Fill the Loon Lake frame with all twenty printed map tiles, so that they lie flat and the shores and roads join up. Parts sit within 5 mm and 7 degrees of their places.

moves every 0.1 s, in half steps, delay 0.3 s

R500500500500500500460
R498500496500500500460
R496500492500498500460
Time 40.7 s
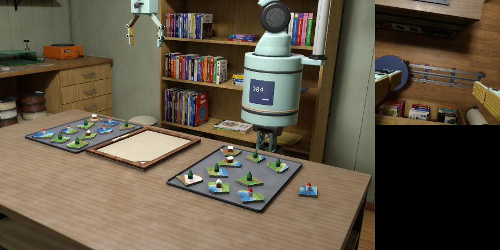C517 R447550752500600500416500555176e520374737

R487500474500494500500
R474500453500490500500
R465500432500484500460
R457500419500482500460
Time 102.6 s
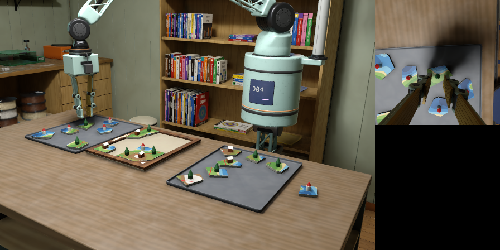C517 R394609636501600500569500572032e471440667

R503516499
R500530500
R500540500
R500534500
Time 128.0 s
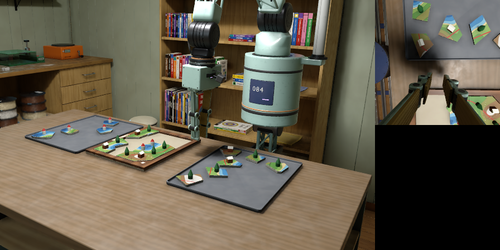C517 R517607568499600500439499421032e539414608

R562506492499468497500
R532506496499484497500
R510504500
R503502499501500496500
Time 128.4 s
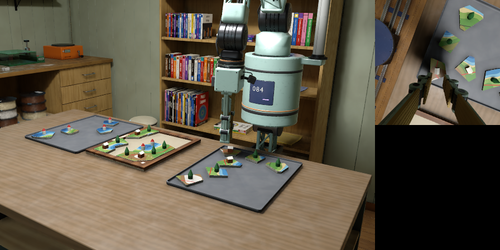C517 R539608564499600500472500404032e555413601

hold
hold
R500506500
R500514500
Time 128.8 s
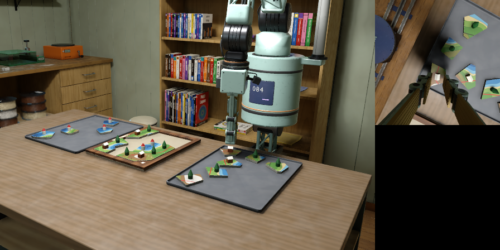C517 R542609564500600500476500403032e557413600

R500528500
R500538500
R498534499
R498520499
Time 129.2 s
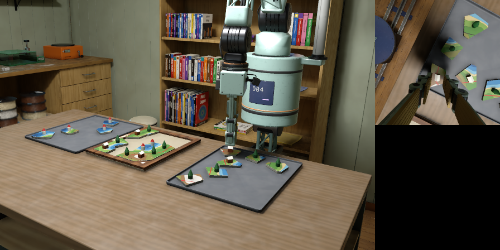C517 R542611564500600500476500403032e556414599

R500508500
hold
hold
R500500500500500500468
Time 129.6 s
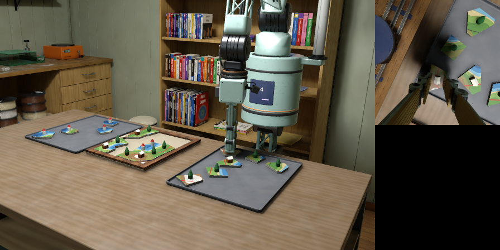C517 R542617564500600500476500403032e555419596

R500500500
hold
hold
hold
hold
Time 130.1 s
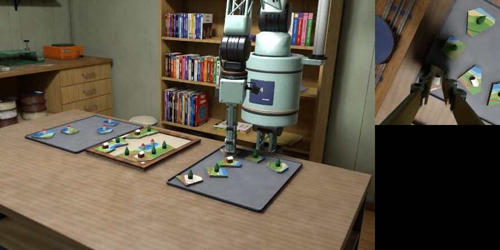C517 R542617564500600500476500403020e555420595

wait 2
R496486502500504500500
R489472502500512500500
R474456509500530500500
R458450515500548500500
